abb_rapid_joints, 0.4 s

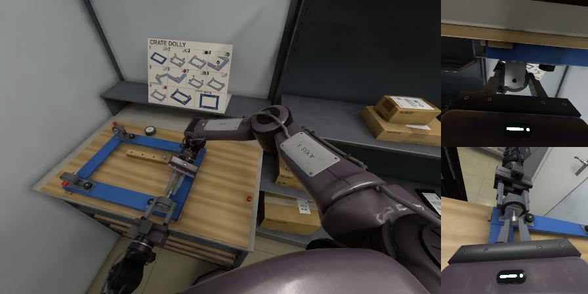R joints 81 9 -117 51 -47 72 -11, 469 46 82, -60 66 -46, 51 76 41, 16. L joints 43 53 -120 113 64 -6 43, 424 77 80, 83 -56 -7, 56 83 0, 58. Torso joints 772. Base. Camera 131 -26 642, 63 -23 -74, -34 -94 0
T_ROB_R: MoveAbsJ [81.5,8.6,-117.1,51.4,-47.4,72.2,-11.3], vmax, fine, tool0;
T_ROB_R: g_MoveTo 16.4;
T_ROB_L: MoveAbsJ [43.5,52.9,-119.9,112.8,64.0,-5.8,42.9], vmax, fine, tool0;
T_ROB_L: g_MoveTo 58.3;
Set_torso [771.6];
Set_base [0.0,0.0,0.0];

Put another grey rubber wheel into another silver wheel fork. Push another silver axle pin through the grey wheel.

T_ROB_R: MoveAbsJ [81.1,9.4,-115.7,53.3,-47.9,70.4,-11.0], vmax, fine, tool0;
T_ROB_R: g_MoveTo 0.0;
T_ROB_L: g_MoveTo 48.7;
Set_base [0.1,0.2,0.0];
